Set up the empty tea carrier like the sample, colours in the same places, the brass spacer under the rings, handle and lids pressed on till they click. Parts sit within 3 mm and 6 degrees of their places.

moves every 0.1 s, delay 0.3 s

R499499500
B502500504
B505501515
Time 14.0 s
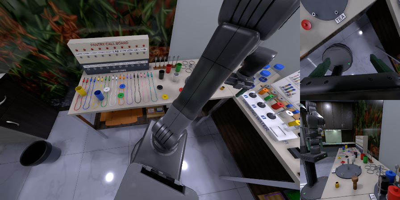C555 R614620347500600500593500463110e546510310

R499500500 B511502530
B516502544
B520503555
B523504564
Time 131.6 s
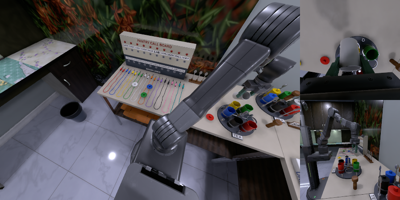C555 R652633348499600495600500493051e577528323

R526491465482500501500
R525496466482500501500
R520506471483500501500
R515515478484500500500
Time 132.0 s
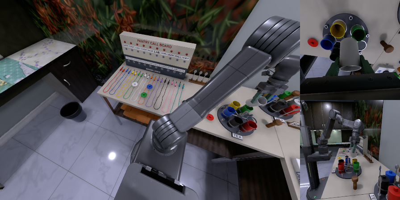C555 R664628333497595468600500493051e585536324

R508518487487499500500
R502516493491499501500
R499509497495500500500
hold
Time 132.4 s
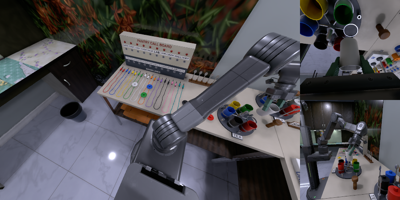C555 R673630320496583445600500493051e595546327

hold
hold
hold
R500508500
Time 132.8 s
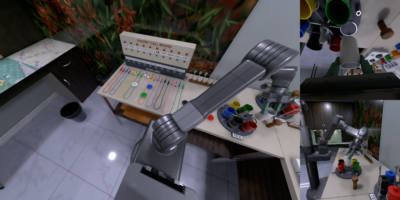C555 R674635318496578437600500493051e597551329

R500517501
R500525501
R500527501
R499525501
R499520500
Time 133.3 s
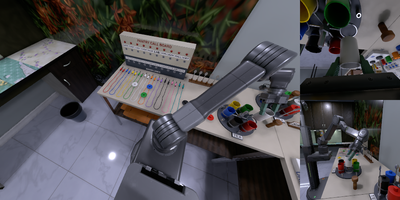C555 R675638319496578438600500493051e599553330

R498519500
R498520499
R499517499
R499510499
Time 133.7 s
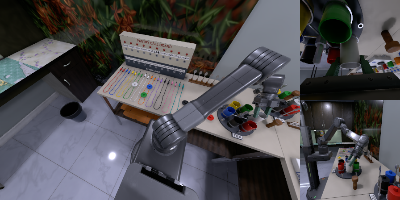C555 R675650319496578437600500493051e602559331

R499504500
hold
hold
R499499500
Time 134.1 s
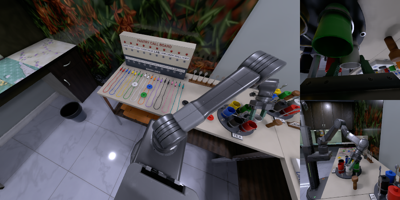C555 R675657319496578437600500493051e603562332

hold
hold
hold
R499499499500500500513
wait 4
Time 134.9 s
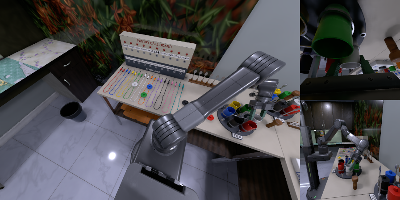C555 R675657319496578437600500493051e604563332

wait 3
R498489500
R498478500501500500500
R498466500
R498460500500500500478
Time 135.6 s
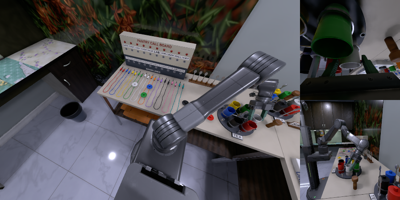C555 R675657319495578437600500493064e604563332

R490464504501500499500
R480473509503500499500
R467484516504500500500
R457494521505500500500
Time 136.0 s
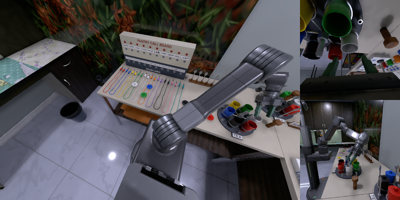C555 R674643320496578438600500493064e600556330

R451501523505500500500
R450504523505500500500
R450506524506500500500
R450506524506501500500
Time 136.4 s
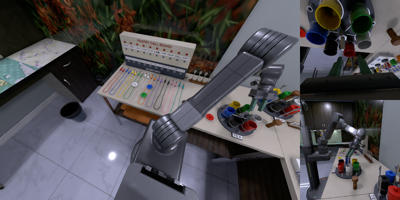C555 R659637327497582443600500494042e590543331

R450505523505501500500
R451505524505500500500
R451506524506500500500
R450506524506500500500
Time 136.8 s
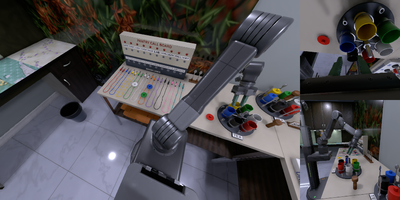C555 R638640338497586450600500493042e577534333

R450505523506500500500
R450505524506500500500
R451505524506501500500
R451505524505501500500
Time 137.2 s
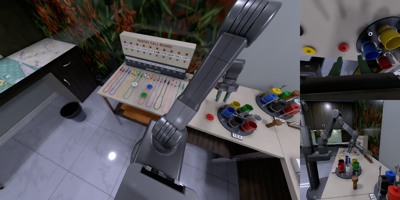C555 R617643348498590457600500494042e565527336

R451506524505500500500
R451506524506500500500
R451505523506500500500
R451505523506500501500
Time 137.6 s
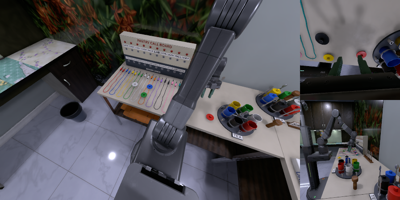C555 R595646359498593464600499493042e553523338

R451505524506500501500
R451506524505500500500
R451506524505500500500
R451505524506500500500
